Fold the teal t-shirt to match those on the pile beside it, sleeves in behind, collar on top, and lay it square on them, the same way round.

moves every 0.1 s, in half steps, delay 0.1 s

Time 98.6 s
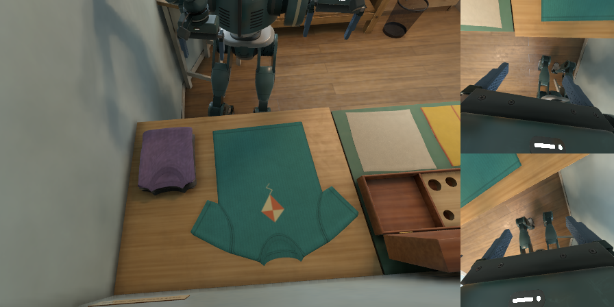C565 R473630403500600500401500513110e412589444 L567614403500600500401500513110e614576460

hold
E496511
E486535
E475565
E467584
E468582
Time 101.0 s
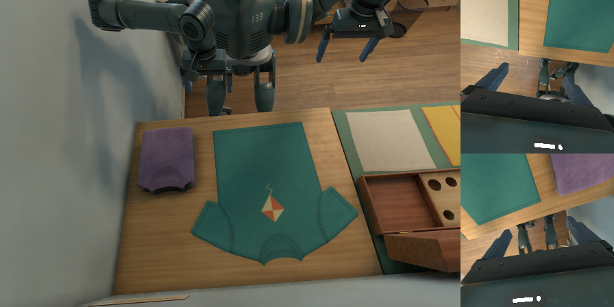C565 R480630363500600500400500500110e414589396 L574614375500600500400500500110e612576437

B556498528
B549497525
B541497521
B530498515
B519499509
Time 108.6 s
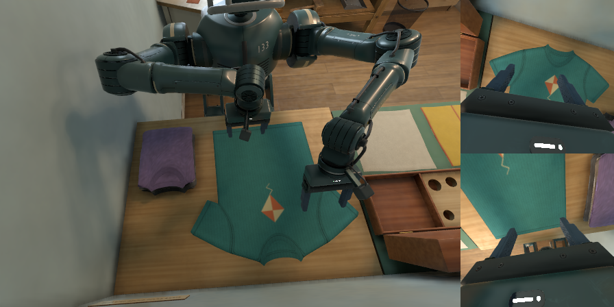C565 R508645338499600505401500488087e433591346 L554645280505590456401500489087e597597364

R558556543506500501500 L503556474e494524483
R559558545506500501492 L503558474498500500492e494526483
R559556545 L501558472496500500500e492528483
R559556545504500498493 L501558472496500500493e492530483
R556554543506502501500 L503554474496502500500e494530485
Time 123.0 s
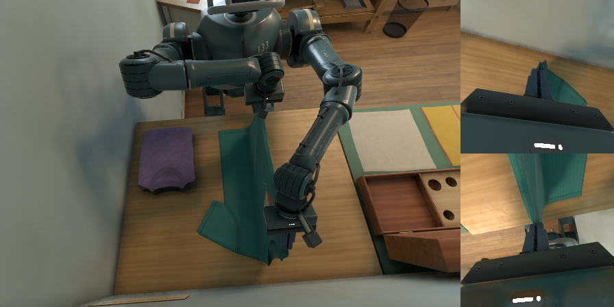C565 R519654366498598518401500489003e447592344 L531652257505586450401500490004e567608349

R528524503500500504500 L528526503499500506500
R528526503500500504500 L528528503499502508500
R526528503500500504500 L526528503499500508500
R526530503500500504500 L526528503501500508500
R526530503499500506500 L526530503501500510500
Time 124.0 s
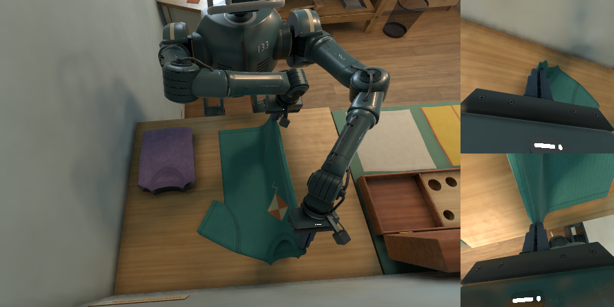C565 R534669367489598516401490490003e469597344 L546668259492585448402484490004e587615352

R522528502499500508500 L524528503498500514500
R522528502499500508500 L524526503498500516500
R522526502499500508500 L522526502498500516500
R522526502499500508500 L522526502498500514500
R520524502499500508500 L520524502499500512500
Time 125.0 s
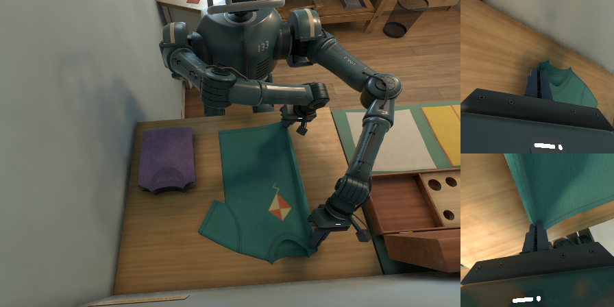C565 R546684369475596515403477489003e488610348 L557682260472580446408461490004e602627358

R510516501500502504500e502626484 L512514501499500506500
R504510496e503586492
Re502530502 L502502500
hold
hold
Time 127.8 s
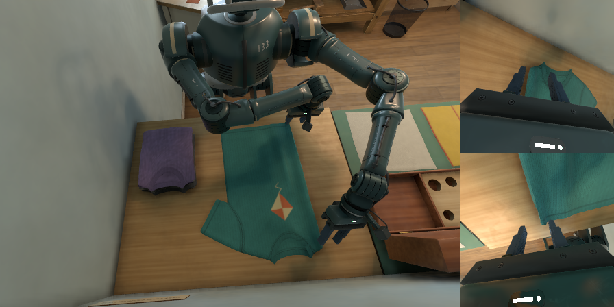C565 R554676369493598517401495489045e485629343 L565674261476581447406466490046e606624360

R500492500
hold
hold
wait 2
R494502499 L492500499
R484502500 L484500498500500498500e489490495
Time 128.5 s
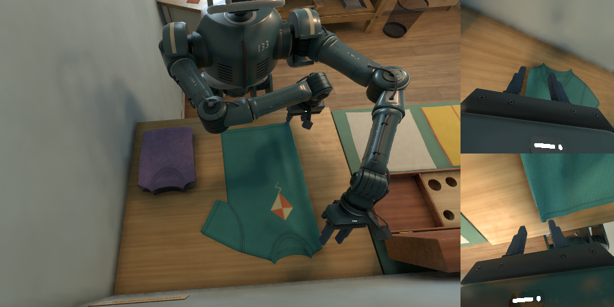C565 R554674369495598517401497489045e484628342 L566672261479582447405469490046e605622360

R472500497 L472502497498500496500
R462500496 L462502498499498492500
R452500495 L452500497497498490500
R442500493500500498503 L442500493497500490500
R436500493 L436504495497500488500
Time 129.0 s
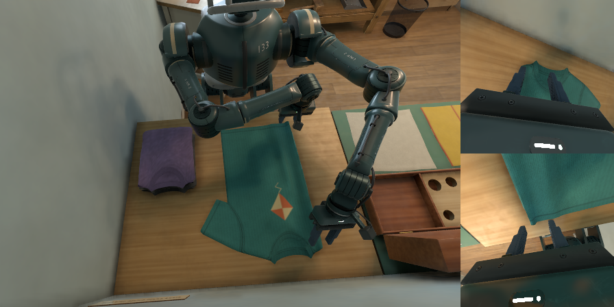C565 R545674368495598517401497489045e476629338 L557673260484582446404475490046e599619357

R432502492 L432502494497500488503e444484476
R430502492500500500500 L428500492497500488500e436484477
R428500492 L428502492498498486500e430492476
R426500492 L426504494498498486500e428494480
R430502492502500498503 L430502494497500488500
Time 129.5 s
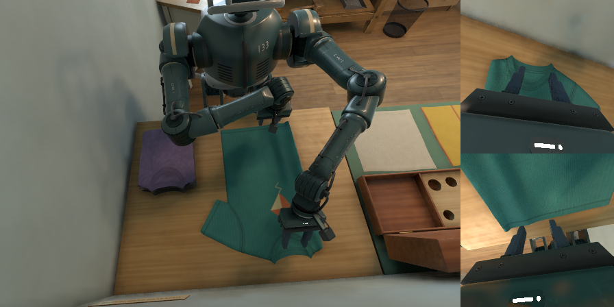C565 R526675366497599517401499490048e457631333 L538673258494583444401486490049e583616350

R434502493 L434500493495500487500
R440500493 L440502493497500488500
R450500494 L448502496497500492500
R458502495500500500500 L458500497499500494500
R470500497 L470500497499500494500
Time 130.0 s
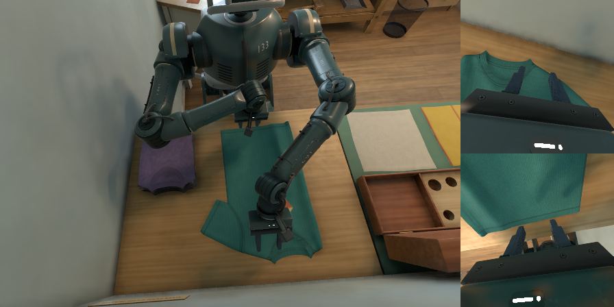C565 R509675364498598517401500490051e439632333 L520674257504581442401497490049e565617347

R482500498 L480500498498500496500
R492500499 L492500499
hold
hold
hold
R500504500 L500504500
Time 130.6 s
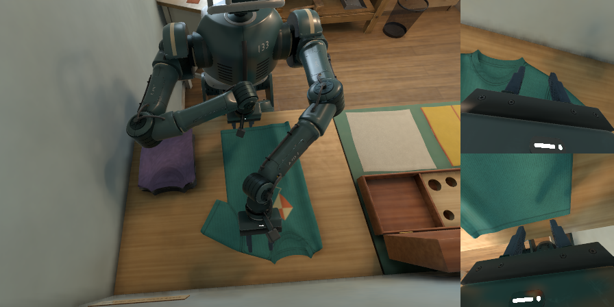C565 R504675364498598517401500490051e434633334 L516674256506581441401500490049e559618346

R500508498 L500508500
R500512498 L500512500
R500516500 L498516500
R498522500 L498520500
R498526500 L500524500e496506500
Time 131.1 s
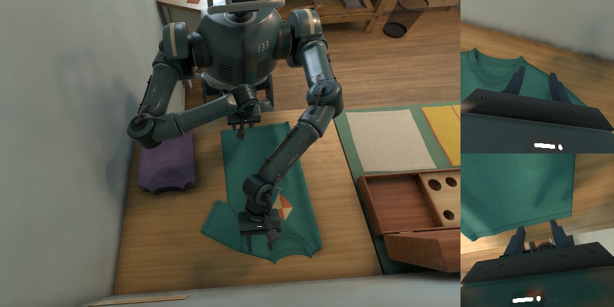C565 R504678363498598517401500490051e434634334 L515677256506581441401500490049e559620346

R498526500 L500526500
R498526500 L498526500
R498526498 L498526500
R500526498 L498524500
R500522498 L498520500
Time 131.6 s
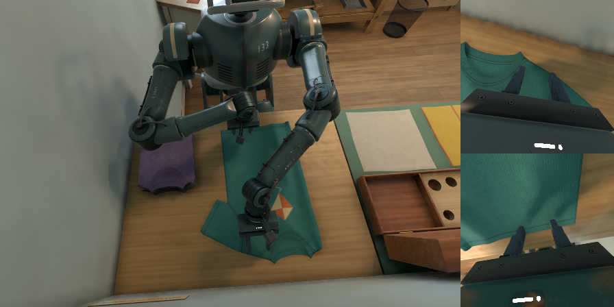C565 R504686363498598517401500490051e432639334 L515684256506581441401500490049e558623346

R498518500 L498518500
R498514500 L500514500
R500508500 L500510500
R500504500500500500497
R500504500500500500496
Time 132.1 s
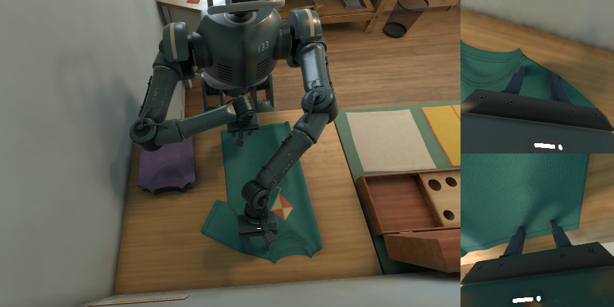C565 R504689363498598517401500490050e432641335 L515688256506580441401500490049e557625346

hold
R500504500500500500503
hold
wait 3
L502502500
hold
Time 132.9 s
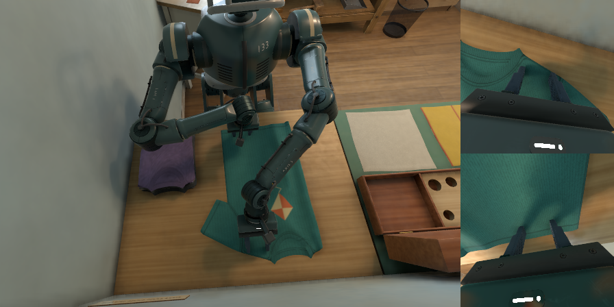C565 R504689363498599517401500490050e432641335 L515688256506580441401500490049e557625346

hold
hold
L500504498
L500506498
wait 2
R502504500500500500494 L502504500500500500496
R504504500500500500490 L504504500500500500490
R504504500 L506504501
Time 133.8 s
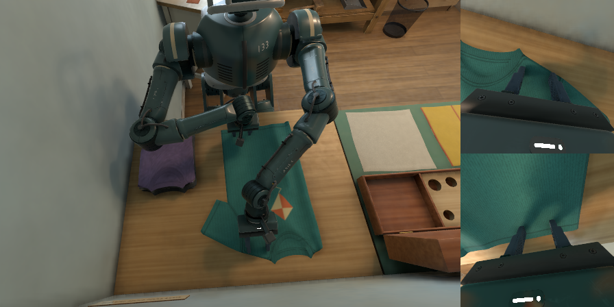C565 R504689363499599517401500490045e432641335 L515688256506580441401500490047e557625346

R504504500500500500496 L506504501502500500497
R506504501 L506504501
R506504501502500500495 L506504499500500500495
R506504501 L506504499
R506504501500500500495 L506504501502500500495
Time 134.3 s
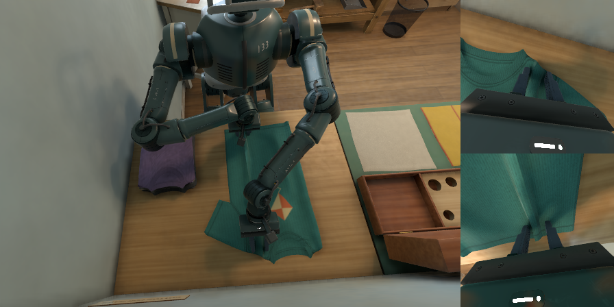C565 R505689363498599517401500490031e433641334 L516688256506580441401500490031e559625346

R508504501 L508504501
R506504501500500500496 L506504501500500500496
R506504499 L506504499
R506504499500500500495 L506504499500500500495
R506504501 L506504501
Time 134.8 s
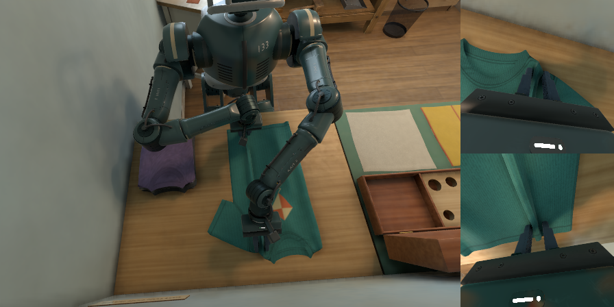C565 R507689363498599517401500490022e435641334 L518688256506580441401500490022e560625346

R506504501502500500495 L506504501502500500496
R506504501 L506504499
R506504501500500500497 L506504499500498500496
R506504501 L508504501
R506504501500500500497 L508504501500500500497
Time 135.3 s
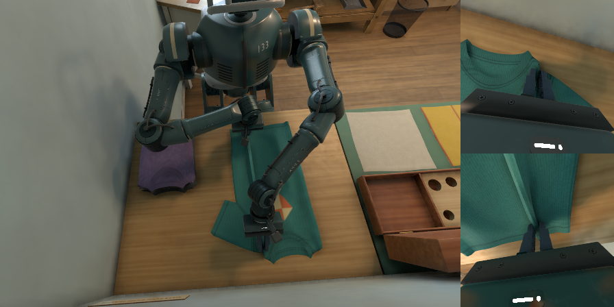C565 R508689363498599517401500489010e436641334 L519688257506580441401500489008e561625346

R508504501 L506504499
R506504501 L504504498502500500503
L504504500
R502504500
hold
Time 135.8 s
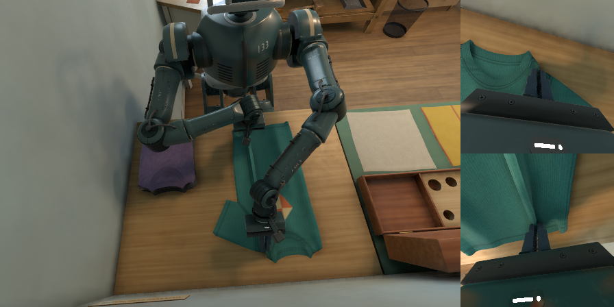C565 R509689363498599517401500489005e438641334 L520688257506581441401500489005e563624346

L500504500500500500495
R502504500
L502504500
hold
hold
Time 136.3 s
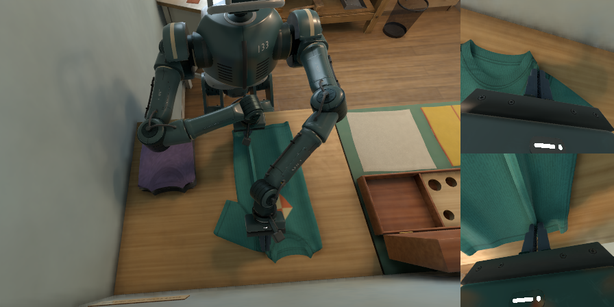C565 R509689363498599517401500489005e438641334 L521688257506580441401500490003e563624346

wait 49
R508494501 L506494499e500486502
R514486502 L512484499e508482503
R518480502 L516476502
R518476502 L520476502
R520474502500500500495 L520474502
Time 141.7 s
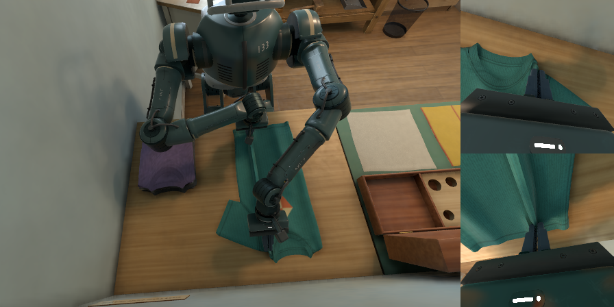C565 R512686364498598517401500489004e441640333 L523685257506581441401500489003e565621346

R522474502 L520474502
R524472503 L522472500
R524470503 L524472501
R526468505 L526468503
R528468503 L528468503
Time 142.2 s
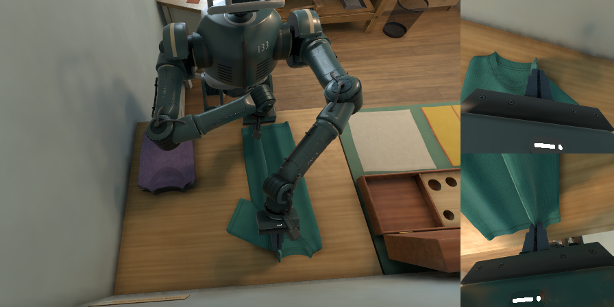C565 R518679364498598517401500490003e447635333 L529677257506581441401500489003e571617347

R528468503 L528468503
R530468503 L530468501
R530468503 L532468504500500498500e521476510
R532466504 L532466504
R532466504 L530466503
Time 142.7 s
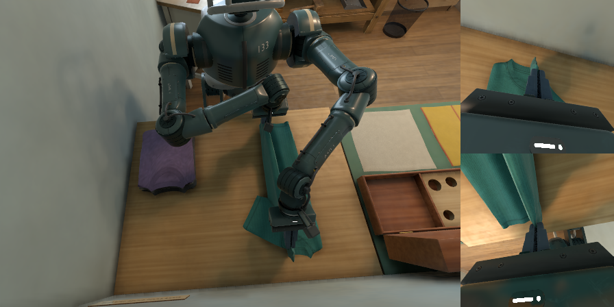C565 R526670365498598517401500489003e456630333 L537668258506581441401500489003e578611350

R532468504 L530468501
R530468503 L532468502
R530468503 L530468503
R530468505e525462511 L530468503
R530470505e519452512 L530470503
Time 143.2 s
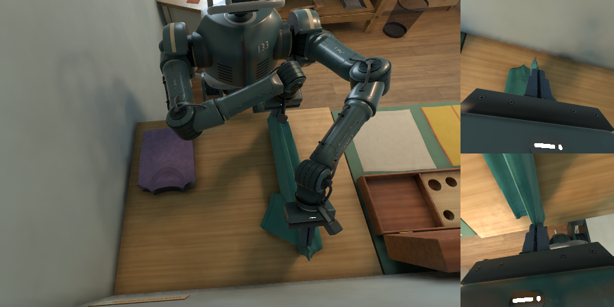C565 R534660366498598517401500490003e465624335 L546659259506580441401500490003e584607353

R530472503e521464512 L530470501
R528472503e525474513 L528472501
R526474503e521468514 L526476501
R524476503e516462516 L524476503
R524478503e516468516 L524476503
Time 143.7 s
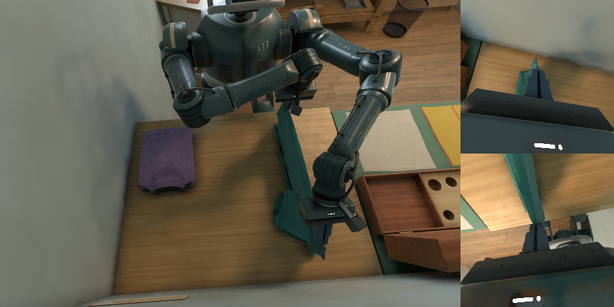C565 R542653367498598517401500489003e472613339 L553651260506581441401500490003e589604356

R522480502 L520478502
R518482502 L518482502
R514484502e513482512 L516486502
R508490501 L510492501
hold
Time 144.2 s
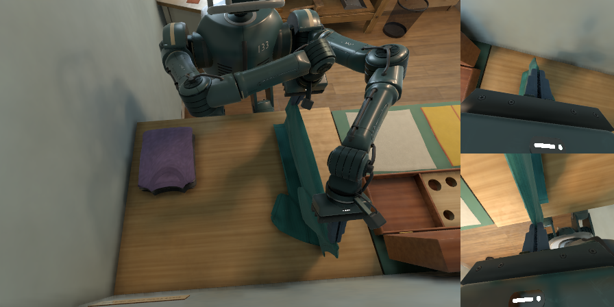C565 R548647368498598517401500489003e476607343 L559646261506581441401500490003e592603358

hold
hold
hold
hold
hold
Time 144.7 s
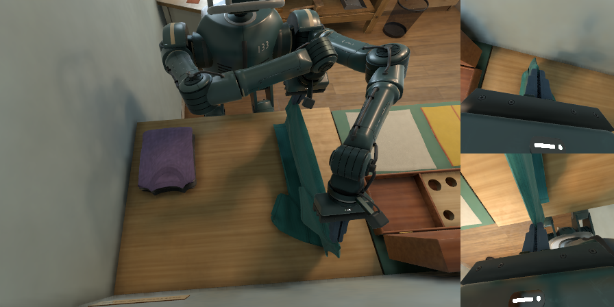C565 R548647368498598517401500489003e476606343 L559645261506581441401500490003e593603359

hold
hold
hold
hold
hold
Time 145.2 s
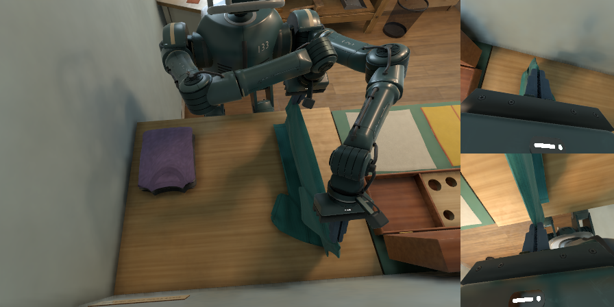C565 R548647368498598517401500489003e476606343 L559645261506581441401500490003e593603359

hold
hold
R494504499 L492502497
R486508498 L484506498
R480510498 L480508498
